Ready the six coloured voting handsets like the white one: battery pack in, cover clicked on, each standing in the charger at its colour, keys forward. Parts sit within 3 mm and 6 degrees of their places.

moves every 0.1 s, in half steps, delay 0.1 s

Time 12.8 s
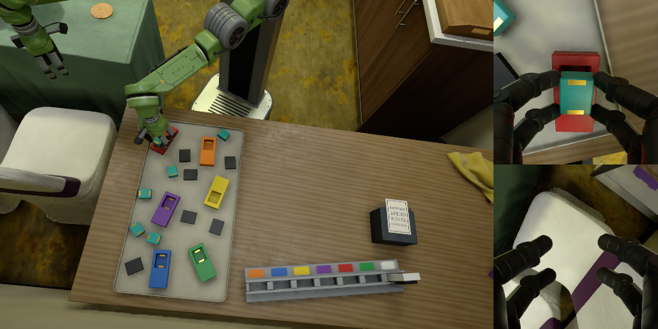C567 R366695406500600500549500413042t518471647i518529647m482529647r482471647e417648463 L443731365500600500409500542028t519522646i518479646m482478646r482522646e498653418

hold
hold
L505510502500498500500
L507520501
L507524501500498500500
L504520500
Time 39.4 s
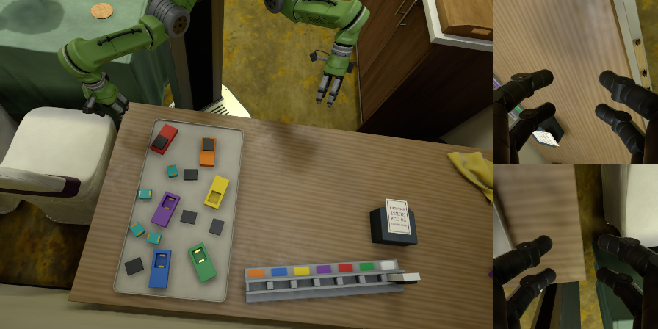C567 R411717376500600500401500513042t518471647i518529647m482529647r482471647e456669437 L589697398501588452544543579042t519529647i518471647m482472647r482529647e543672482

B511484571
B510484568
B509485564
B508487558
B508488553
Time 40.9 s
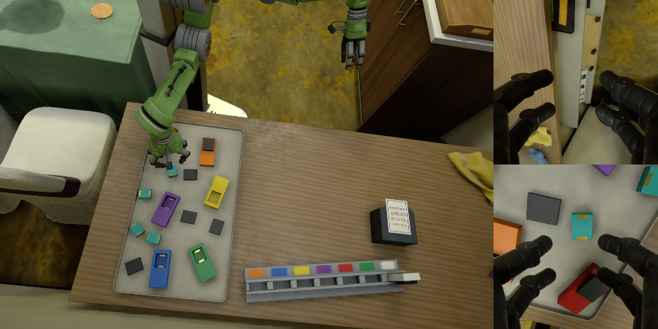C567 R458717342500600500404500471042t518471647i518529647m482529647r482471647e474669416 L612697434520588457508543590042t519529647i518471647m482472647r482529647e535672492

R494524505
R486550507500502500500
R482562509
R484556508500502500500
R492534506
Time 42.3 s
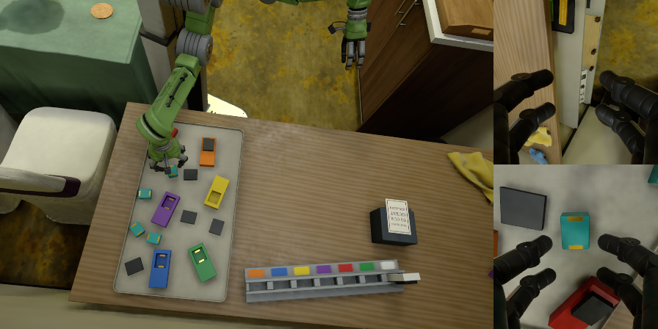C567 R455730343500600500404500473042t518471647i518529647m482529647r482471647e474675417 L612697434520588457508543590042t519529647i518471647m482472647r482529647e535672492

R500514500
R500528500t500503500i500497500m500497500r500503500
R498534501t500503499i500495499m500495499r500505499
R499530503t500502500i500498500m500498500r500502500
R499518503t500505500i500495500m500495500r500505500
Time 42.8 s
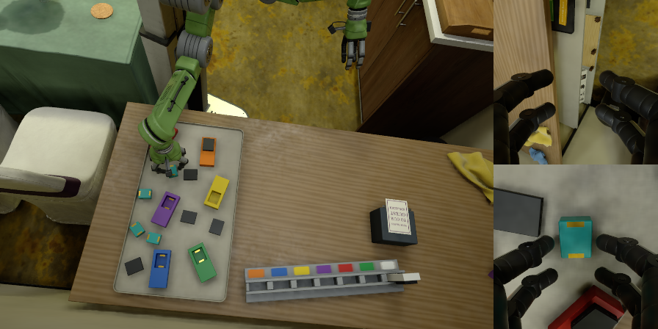C567 R455737343500600500404500473036t518474646i518526646m482526646r482474646e474678417 L612697434520588457508543590042t519529647i518471647m482472647r482529647e535672492

R499508503
R498502501t500502500i500499500m500499500r500501500
Rt500503499i500495499m500495499r500505499e499518503
Rt500506498i500490497m500491497r500509497
Rt500510497i500485496m500486496r500514496
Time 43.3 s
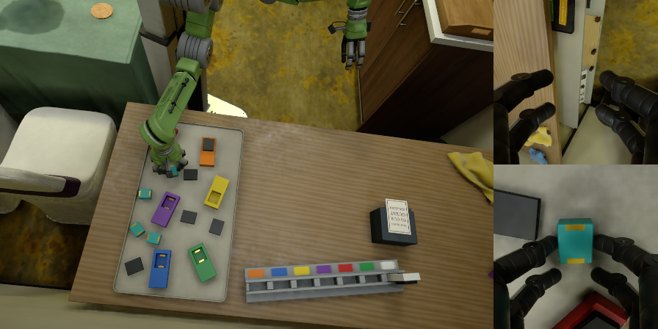C567 R455738343500600500404500473029t518478646i518522646m482520646r482480646e475679417 L612697434520588457508543590042t519529647i518471647m482472647r482529647e535672492

hold
Rt500510497m500493498r500507498
R498496501t500508498i500489497m500499500r500501500
R498482501t500506499i500492498m500503502r500497502e500500500
R498464496500504500500t500504499i500494498m500506502r500494502e498496496
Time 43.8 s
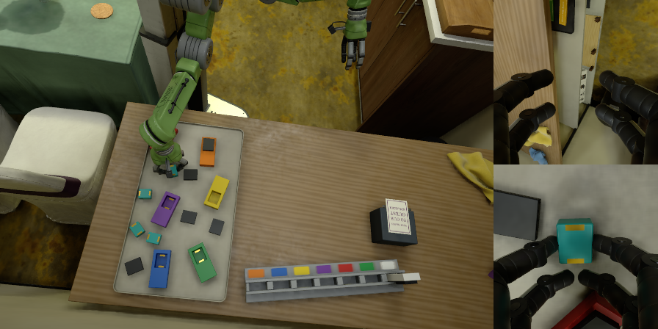C567 R455737343500600500404500473027t518478646i518522646m482510643r482490643e475679417 L612697434520588457508543590042t519529647i518471647m482472647r482529647e535672492

R500448473500516500500t500503499i500495499m500507502r500493502
R500446445500530500500t500503499i500496499
R499466416500546500500t500502499i500497499m500505501r500496501e480482418
R499488398500558500500r500497501e480488403
R501502393499560498500m500502501e483488401
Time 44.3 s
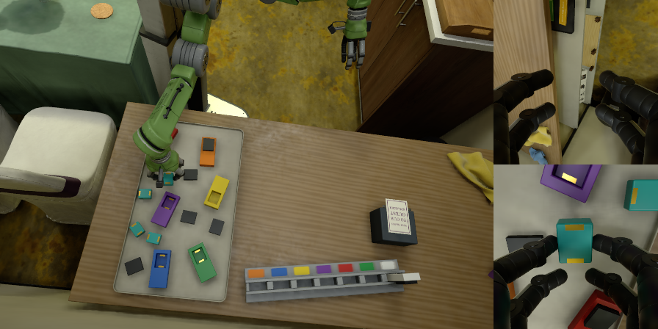C567 R455727327500600501400500505029t518477646i518522647m482518645r482482645e471675401 L612697435520588457508543590042t519529647i518471647m482472647r482529647e535672492

R501510402497554499500t500506498i500492498m500496499r500503499e486488411
R500512427498538501500t500509497i500487496m500491497r500509497e492494433
R501508453498522501500t500510497i500486496m500490497r500510497
R500504478496510500500
Rt500508498i500489497m500499500r500501500
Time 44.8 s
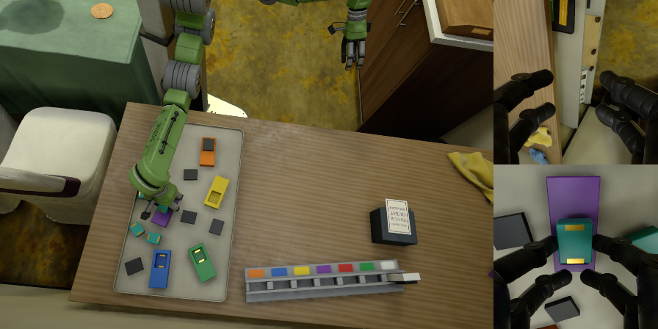C567 R456730309500600501406500535027t518478646i518521646m482510643r482490643e468673384 L612697434520588457508543590042t519529647i518471647m482472647r482529647e535673492

Rt500505499i500492498m500504502r500496502
Rt500504499i500494498m500506502r500494502
Rt500503499i500495499m500507502r500493502
Ri500496499
R503500510t500502499i500497499m500505501r500495501
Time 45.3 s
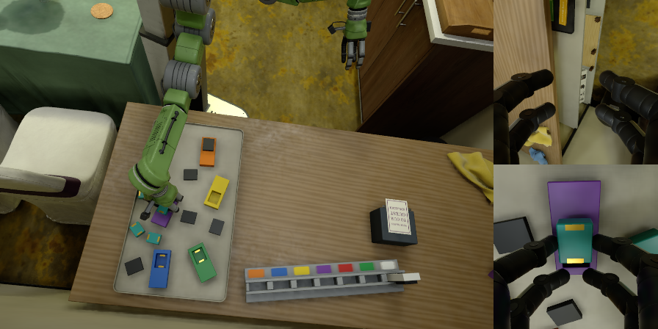C567 R456730309500600499406500535028t518478646i518522647m482516645r482484645e468673385 L612697434520588457508543590042t519529647i518471647m482472647r482529647e535673492

R507504528502500499500t500502500
R510514533m500502501
R508526525t500506499i500492498m500496499r500504499
R503526516t500509498i500489497m500493498r500507498
R501514506t500507498i500491498m500494499r500506499
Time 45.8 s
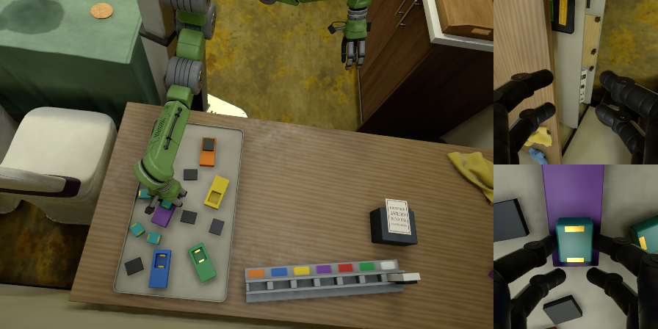C567 R458735314500600500406500535028t518478647i518522646m482516645r482484645e470675390 L612697435520588457508543590042t519529647i518471647m482472647r482529647e535673492

Rt500505498i500492498m500499500r500501500
Rt500504499i500494499m500503501r500497501
R499504503t500503499i500495499m500504501r500496501
R499502503t500502499i500496499m500504501r500496501
R498496501i500497500m500503501r500497501
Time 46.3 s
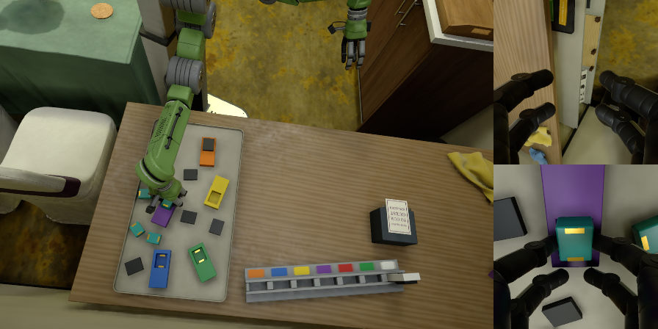C567 R458735314500600500406500535028t518478647i518522646m482516645r482484645e470675390 L612697434520588457508543590042t519529647i518471647m482472647r482529647e535673492

R498492501504500498500m500503501r500497501
R499488498510500497500
R499486498519500493500t500504500i500495499m500499500r500501500
R496486497528500489500m500499500r500501500
R496486495528500489500
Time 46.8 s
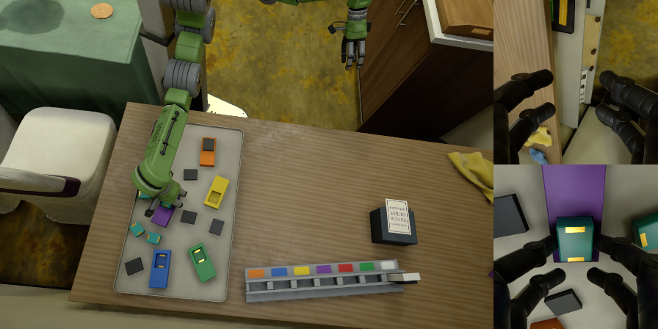C567 R458732314506599516406500535029t518478647i518523647m482518646r482482646e468670382 L612697434520588457508543590042t519529647i518471647m482472647r482529647e535673492

R496486497522500491500t500503499
R498488501515500495500t500502499i500496499m500501500r500499500
hold
Ri500497499r500498500
Rm500501500
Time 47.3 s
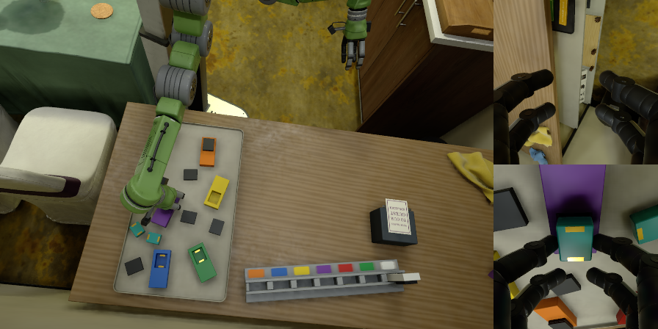C567 R457730314509596525406500535029t518478647i518523647m482518646r482482646e466665374 L612697434520588457508543590042t519529647i518471647m482472647r482529647e535673492

Rm500501500
hold
R500500500498500501500
R501502502490500503500
R502502504485498505500
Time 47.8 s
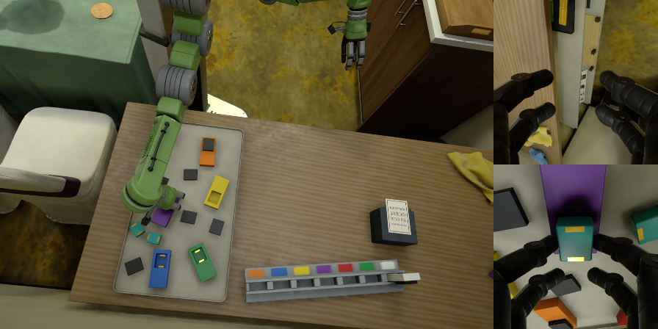C567 R458731313508597522406500535029t518478647i518523647m482519646r482480646e466666376 L611697434520588457508542590042t519529647i518471647m482472647r482529647e535673492

R500504504488498503500
R500506504
R499514503t500502499m500501500
R498516501
R498512501
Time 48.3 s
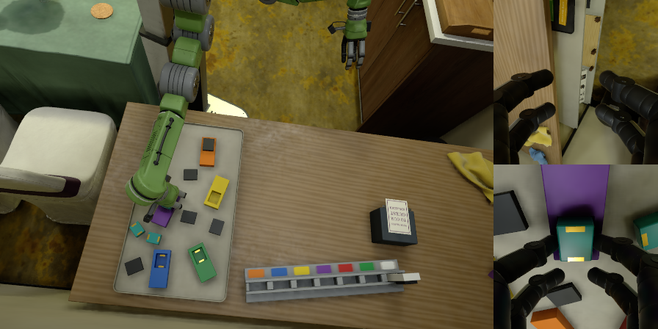C567 R458734314506598517406500534029t518477647i518522646m482520646r482480646e467669379 L612697434520588457508543590042t519529647i518471647m482472647r482529647e535673492

Rt500503499i500496499m500499500r500501500
R499504503500500500500t500507498i500492498m500494498r500506498
Rt500510497i500487496m500489496r500511496
Rt500508498i500490498m500492498r500508498
R499502503t500502500i500497500m500501501r500499501
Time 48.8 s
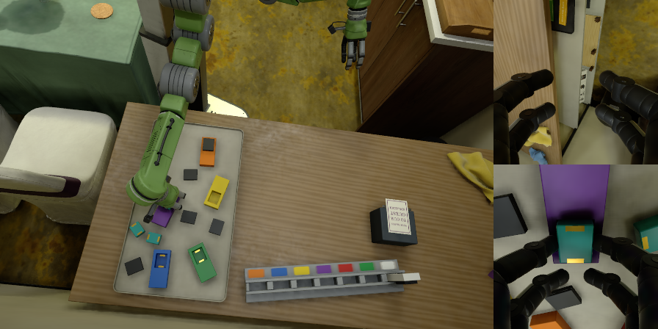C567 R458734313506598517406500534027t518478646i518522646m482511643r482489643e467669379 L612697434520588457508543590042t519529647i518471647m482472647r482529647e535673492

R499498503t500498500i500501500m500508502r500492502
Rt500497500i500502500m500509502r500491502
Rt500497500i500503500m500508501r500492501
R499498503t500497500i500503500m500506501r500494501
R499494503t500497500i500505500m500506500r500494500
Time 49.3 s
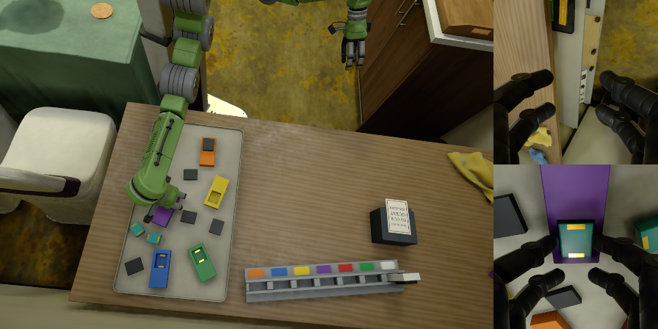C567 R458734313506598517406500534033t518475647i518524646m482522646r482479646e467669379 L612697434520588457508543590042t519529647i518471647m482472647r482529647e535673492

R496478502500498500500i500505500m500504500r500496500
R491466495497490499500i500503500m500504500r500496500
R465468475492464497500i500501500r500497501
R442480455486438494500m500502501r500497501
R430490443484420494500
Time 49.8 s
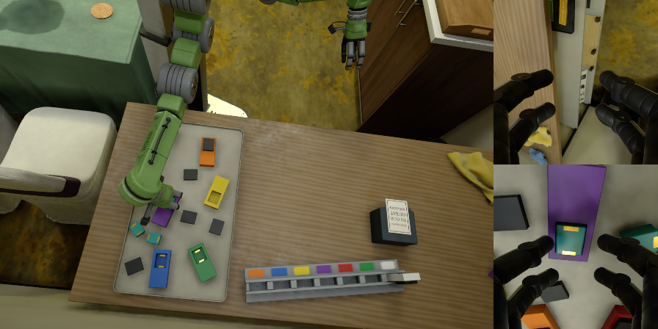C567 R451728308505599513401503509040t518472647i518528646m482527646r482473646e465668375 L612697435520588457508543590042t519529647i518471647m482472647r482529647e535673492

R428500444481414498500
R428506444481414498500m500501500
R433508448483420502500
R444508458486440503500
R462508472490462503500
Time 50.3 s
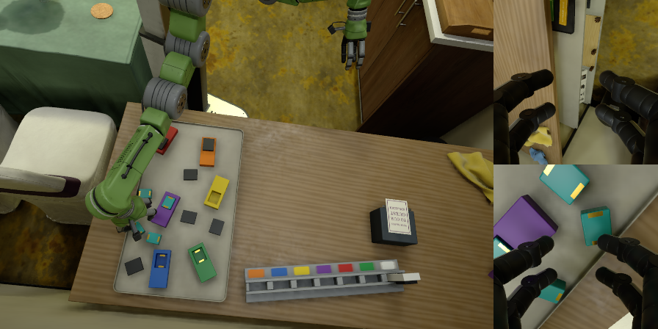C567 R434730293501600502419502442040t518472647i518528646m482528647r482472647e457671365 L611697434520588457508543590042t519529647i518471647m482472647r482529647e535673492

R480504485495482503500
R492500497
R499500503
hold
hold
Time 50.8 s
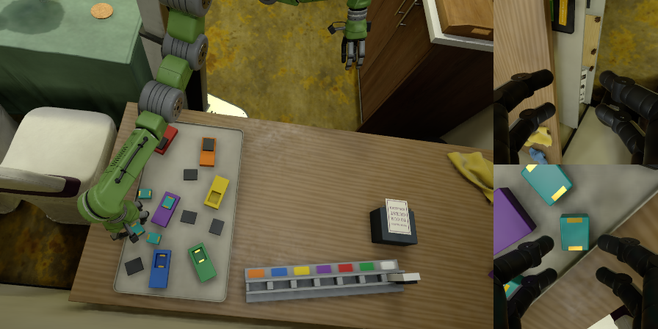C567 R431730291500600500423500436040t518472647i518528646m482528647r482472647e456672364 L612697434520588457508543590042t519529647i518471647m482472647r482529647e535673492

hold
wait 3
R500512504
R498526505t500502500i500498500m500498500r500502500
R498532505t500503499i500496499m500495499r500505499
R497528504t500502500i500499500m500498500r500502500
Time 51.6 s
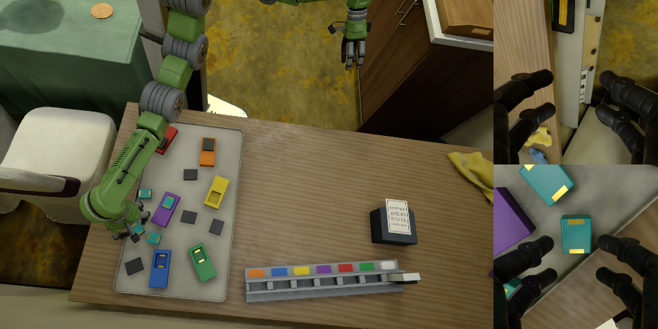C567 R431734292500600500423500436038t518473647i518527646m482528647r482473647e456673365 L612697434520588457508543590042t519529647i518471647m482472647r482529647e535673492

R499518503t500505500i500496500m500495500r500505500
R499508503i500497501
R501500502500500500500r500503500
Ri500498499m500497499r500503499
Rt500504499i500493498m500493498r500507498
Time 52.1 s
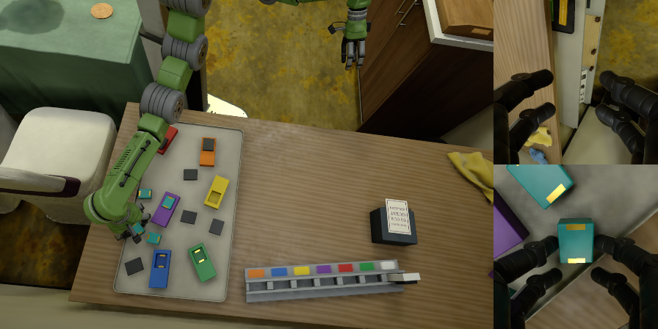C567 R431738292500600500423500436030t518478647i518524647m482522646r482478646e456674365 L612697434520588457508543590042t519529647i518471647m482472647r482529647e535673492

Rt500508497i500488496m500489496r500512496
Ri500488496m500489496
R499498503t500509497i500487496m500491497r500508497
R499494503t500507498i500490498m500495499r500501500
R502478504t500506499i500492498m500498500r500498501
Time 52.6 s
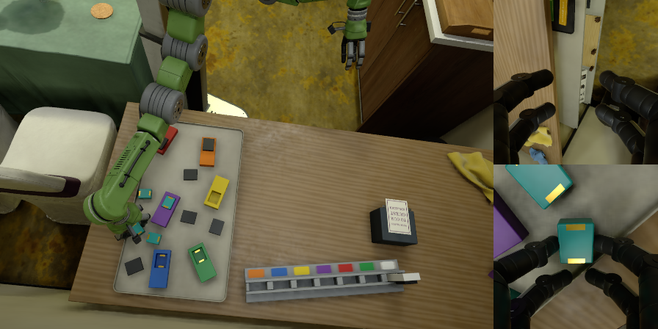C567 R431738292500600500423500436027t518479646i518522646m482516644r482490642e456674365 L611697434520588457508543590042t519529647i518471647m482472647r482529647e535673492

R507458505499496498500t500504499i500494499m500501501r500495502e503496501 Le500498500
R534446515499474498500t500503499i500495499r500495502
R563448529500446500500t500503499i500496499m500504501r500495502
R585466538500422500500t500502500i500497500r500496502
R596486542502410499500m500503501r500496502
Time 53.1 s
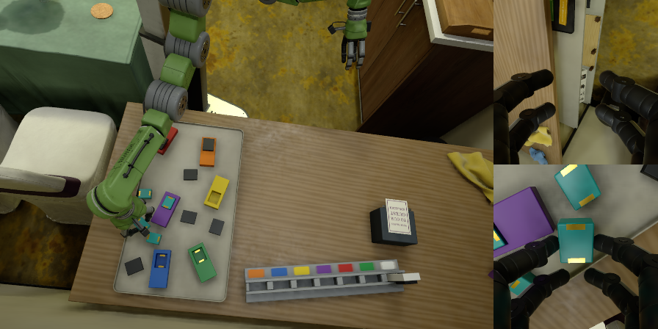C567 R443727296500600499450499413029t518478647i518523647m482517645r482484645e462675371 L612697434520588457508542590042t519529647i518471647m482472647r482529647e535672492

R595496540502404499500i500498500r500497501
R590498538502402499500t500502499i500498499m500502500
R587500538502402499500t500501499m500502500
R587500538502402499500r500499500
R590500538502400499500
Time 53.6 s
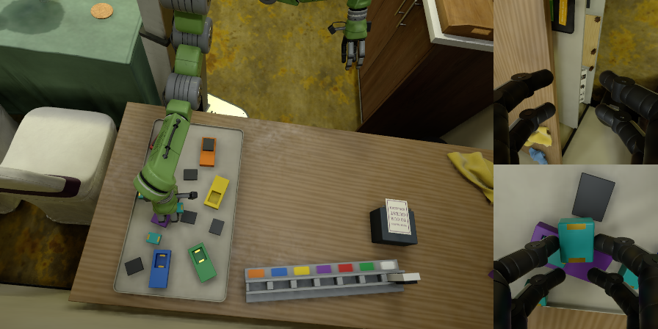C567 R465727305500600499527499404030t518478647i518524647m482520646r482481646e471680382 L612697434520588457508542590042t519529647i518471647m482472647r482529647e535672492

R593502539502402499500t500503499i500496499m500499500r500501499
R596506542502408499500t500506499i500492498m500494499r500506498
R596510542501414497500t500508498i500490497m500492498r500508497
R577512534501438497500i500489497
R552512524502462499500t500505499i500492498m500498500r500501500
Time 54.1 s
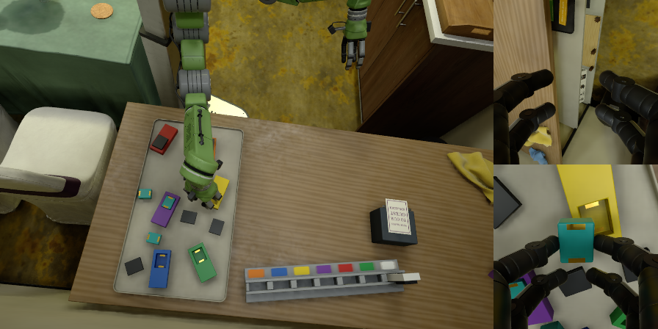C567 R490728315500600499589500455028t518479646i518523646m482515645r482486644e477684390 L612697434520588457508542590042t519529647i518471647m482472647r482529647e535672492

R527508514502482499500t500503499i500494499m500502501r500497501
Rt500502499i500496499m500504501r500495502
Ri500497499m500505501
Rt500502499r500496501
R496498497t500502500i500498500m500503501r500497501
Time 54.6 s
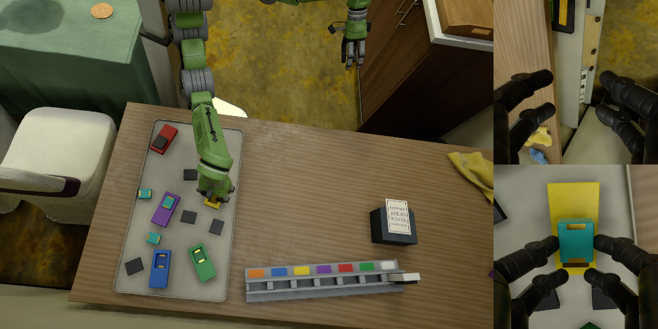C567 R495730317500600500594500466029t518479646i518523647m482517645r482484645e478685390 L612697434520588457508543590042t519529647i518471647m482472647r482529647e535672492

R489500478t500501500m500502501
R482504462
R485510469i500498499m500502500r500499500
R492516488r500499500
R498520501497500499500
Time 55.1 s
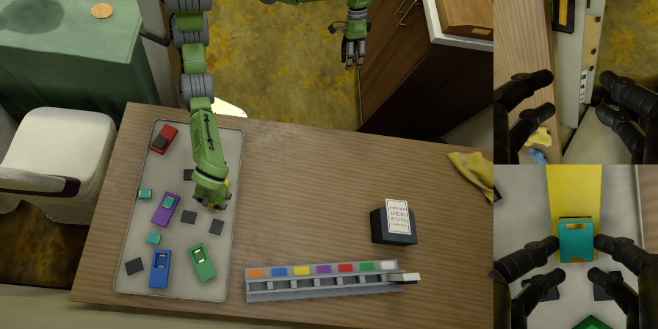C567 R492732311500600501594500466030t518478647i518524647m482520646r482481646e478685385 L612697434520588457508543590042t519529647i518471647m482472647r482529647e535672492

R500520504r500499500
R500512504
Rm500499500
Rt500504499i500493499m500495499r500505499
Rt500505498i500491498m500493498r500506498
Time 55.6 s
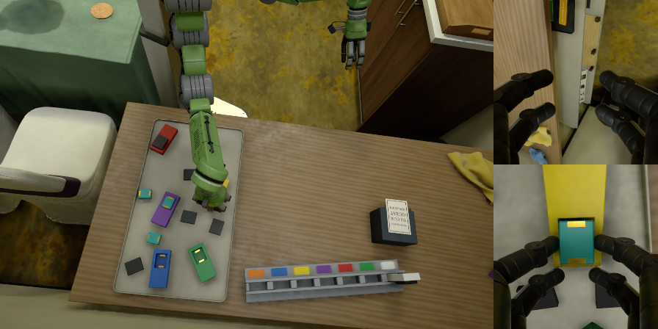C567 R492735311501600500594499466029t518479647i518524646m482520646r482480646e478686386 L612697435520588457508543590042t519529647i518471647m482472647r482529647e535672492

R499502503r500506498
R499492503t500505499i500494499m500498500r500502500
R499480503t500503500i500495499m500502501r500499501
R502476508t500501500i500499500m500506502r500495502
R503482514r500495501
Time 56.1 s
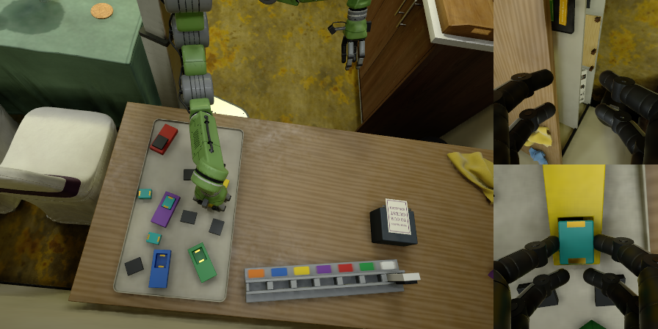C567 R492732311501600500594499466029t518479647i518523647m482516645r482485645e478685386 L612697434520588457508543590042t519529647i518471647m482472647r482529647e535672492

R503490516
R501496511
R500504504
R498508496
R496510493
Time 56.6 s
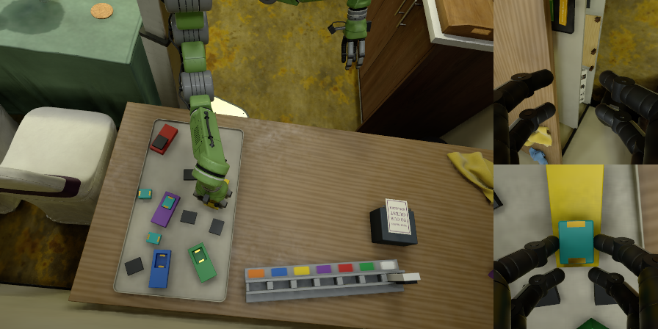C567 R493732314501600500594499466030t518478647i518524647m482520646r482480646e478685388 L612697434520588457508543590042t519529647i518471647m482472647r482529647e535672492

R495508494
hold
R498498501
R497494499
R496490497
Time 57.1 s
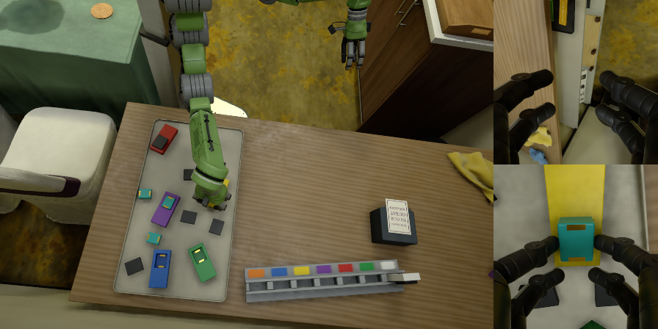C567 R492733312501600500594499466030t518478647i518524647m482520646r482480646e478686386 L612697434520588457508543590042t519529647i518471647m482472647r482529647e535672492

hold
hold
hold
R500500500508498498500
R501502497514498497500
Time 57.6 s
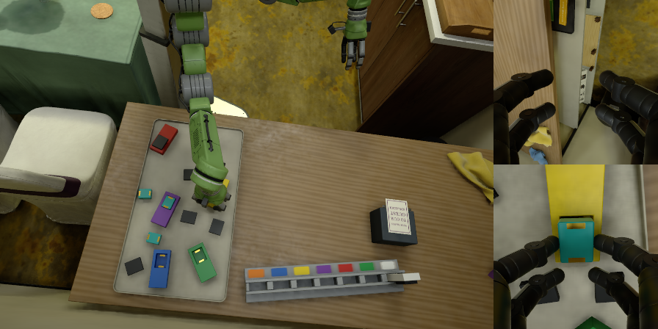C567 R492732312501600500594499466030t518478647i518524647m482520646r482480646e478685385 L612697434520588457508543590042t519529647i518471647m482472647r482529647e535672492

R499502498
R498506501
R499510503
R499512503
R499510503
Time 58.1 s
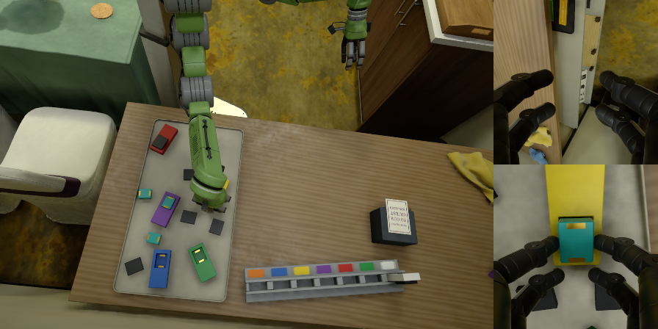C567 R492735311502600506594500467030t518478647i518524647m482520646r482480646e478684382 L612697434520588457508543590042t519529647i518471647m482472647r482529647e535672492

hold
Rt500503499i500496499m500499500r500502500
R499506503502500499500i500495499m500498500r500503500
Ri500494498
Rt500503499
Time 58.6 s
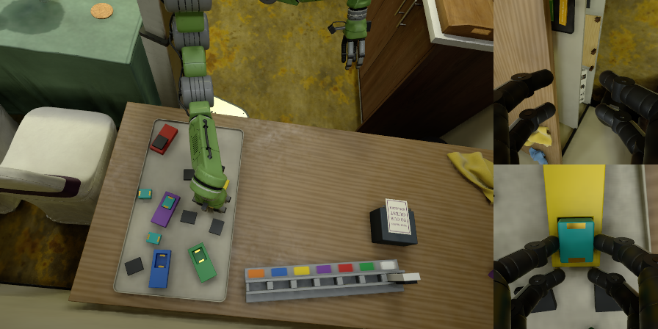C567 R492735311502600506594500467029t518478647i518523647m482519645r482482646e478684382 L612697434520588457508543590042t519529647i518471647m482472647r482529647e535672492

Rt500503499i500497499m500500501r500500499
R497502504t500501500i500499500m500500501r500499500
R497498504t500499500i500501500m500501500
Ri500502500m500502500r500498501
Rt500498500i500502500m500503500r500497501
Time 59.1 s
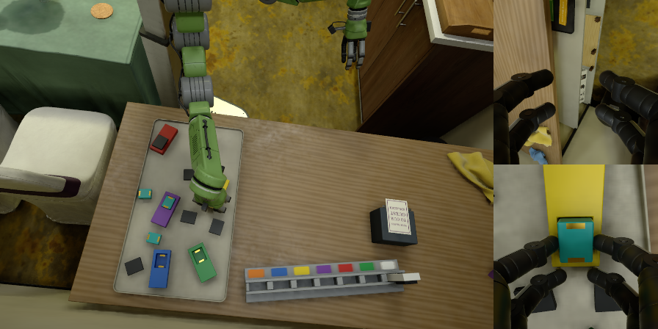C567 R492735311502600506594500467031t518477647i518524647m482519646r482482646e478684382 L612697434520588457508543590042t519529647i518471647m482472647r482529647e535672492

R499498503t500497500i500503500m500503500r500496500
R499494503t500495500i500505500m500506500r500490500
R497476504500504500500i500503500m500506501r500489501
R487460504500510500500t500499500i500499500m500503501r500494501
R448462508499528503500t500501500i500498500r500499501
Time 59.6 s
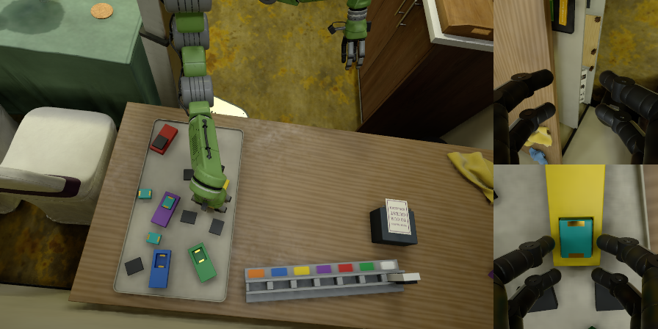C567 R492732311502600506594500465040t518472647i518528647m482525646r482473646e478682383 L612697434520588457508543590042t519529647i518471647m482472647r482529647e535672492

R408476512498550505500
R387488515498568505500e470498521
R379494517498578505500e470504517
R378498515497582504500
R378502515495582504500m500501500
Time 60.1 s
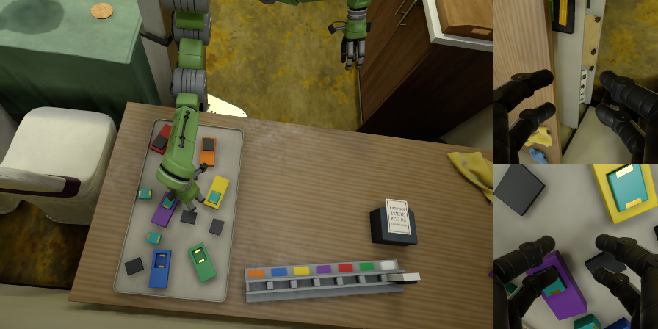C567 R466727314502600503561502421037t518474647i518526647m482525647r482474647e470681387 L611697434520588457508543590042t519529647i518471647m482472647r482529647e535673492

R381506516496576506500
R390510516498566505500
R412512512497548504500
R439512507498528501500
R469506504499512503500
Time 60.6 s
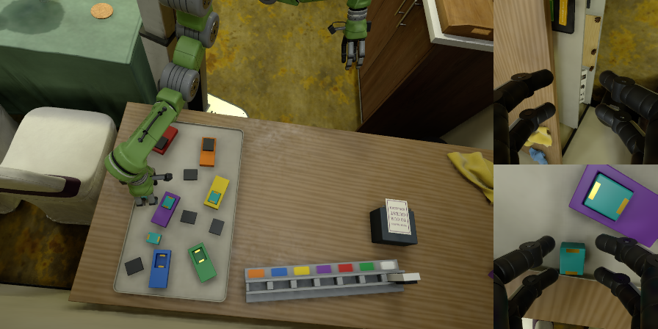C567 R438730317501600500507500400037t518474647i518526647m482526647r482474647e464681388 L612697434520588457508543590042t519529647i518471647m482472647r482529647e535672492

R490500503
hold
hold
R500514504
R500528504
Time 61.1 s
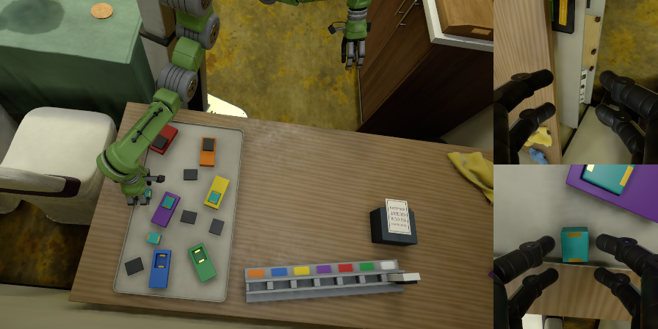C567 R436730317499600500504500400037t518474647i518526647m482526647r482474647e464682388 L612697434520588457508543590042t519529647i518471647m482472647r482529647e535672492

R499532503499500498500
R498528501t500503500i500497500m500497500r500503500
R499518503t500502499i500497499m500497499r500503499
R501508502t500506499i500492498m500492498r500509498
R499502503t500503500i500497500m500497500r500503500
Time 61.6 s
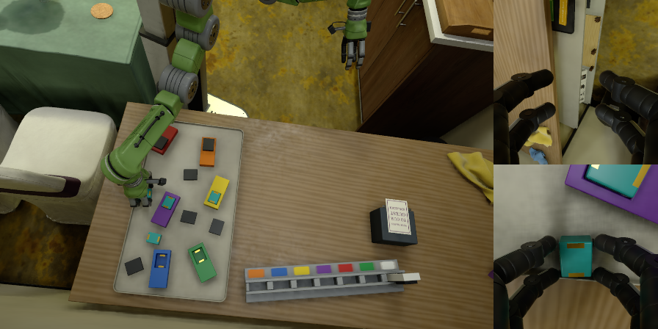C567 R436738317500600500504500400032t518476646i518524646m482524646r482476646e464684389 L611697434520588457508543590042t519529647i518471647m482472647r482529647e535672492

Rt500503499i500496499m500496499r500504499
Rt500505499i500492498m500492498r500509498
Rt500508497i500487496m500487496r500513496
hold
hold
R499480503
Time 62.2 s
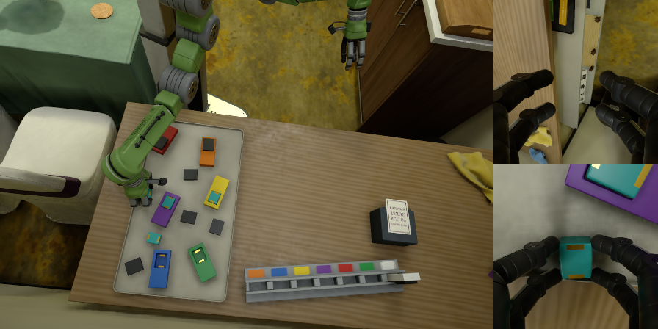C567 R436738317500600500504500400027t518478646i518522646m482522646r482479646e464684389 L612697434520588457508543590042t519529647i518471647m482472647r482529647e535672492

R504460498500496500500
R523446478500474500500
R547446455500450500500
R564464435500428500500
R572486425500414500500
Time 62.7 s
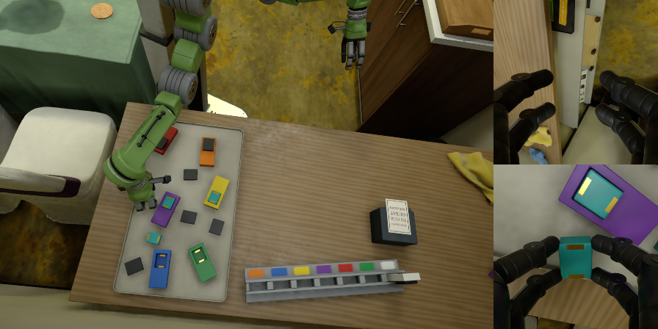C567 R447727307500600500544500410027t518478646i518522646m482522646r482479646e465679382 L612697434520588457508543590042t519529647i518471647m482472647r482529647e535672492

R572496425500408500500
R569498431499406498500
R566498434499406498500
R566496434499404498500
R570498433497406499500
